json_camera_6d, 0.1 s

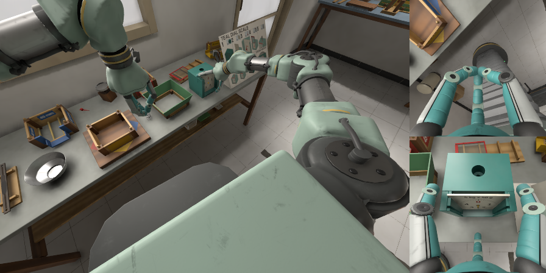R 37 -340 828, -47 -8 88, 88 -7 46, 142, tips 0 -82 147, 71 41 147, -71 41 147. L -187 -82 442, 0 55 83, 86 -43 28, 0, tips 0 9 146, 7 -3 147, -6 -3 147. Base. Camera 629, 0 -55 -84
{"right": {"position": [0.037, -0.340, 0.828], "rotation": [-0.019, -0.994, -0.104, 0.883, -0.066, 0.465], "gripper": 0.142, "thumb": [0.000, -0.082, 0.147], "index": [0.071, 0.041, 0.147], "middle": [-0.071, 0.041, 0.147]}, "left": {"position": [-0.187, -0.082, 0.442], "rotation": [-0.516, -0.715, 0.472, 0.857, -0.430, 0.285], "gripper": 0.000, "thumb": [0.000, 0.009, 0.146], "index": [0.007, -0.003, 0.147], "middle": [-0.006, -0.003, 0.147]}, "base": [0.000, 0.000, 0.000]}

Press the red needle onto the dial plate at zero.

{"right": {"position": [0.042, -0.349, 0.801], "rotation": [-0.021, -0.994, -0.104, 0.883, -0.067, 0.465], "gripper": 0.142, "thumb": [0.000, -0.082, 0.147], "index": [0.071, 0.041, 0.147], "middle": [-0.070, 0.040, 0.146]}, "left": {"position": [-0.187, -0.082, 0.442], "rotation": [-0.516, -0.715, 0.472, 0.857, -0.430, 0.285], "gripper": 0.000, "thumb": [0.000, 0.004, 0.144], "index": [0.002, -0.001, 0.144], "middle": [-0.002, 0.001, 0.144]}, "base": [0.000, 0.000, 0.000]}
